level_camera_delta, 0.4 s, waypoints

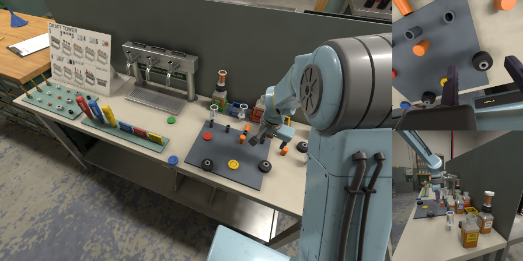R 246 537 417, 5 99 9, 84 1 -54, 61. Base. Camera 1472, 0 77 64, 100 0 0

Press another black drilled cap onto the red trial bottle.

R492556448499500499500 B500500500
